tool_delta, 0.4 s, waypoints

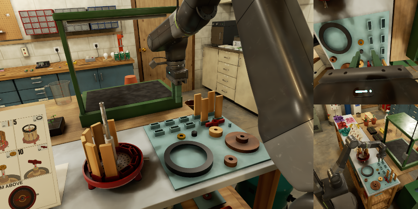R 59 289 704, -1 100 0, -25 0 97, 34. Base. Camera 471, -3 41 91, 100 7 0

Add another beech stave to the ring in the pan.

R350538510500499494500 B500500500
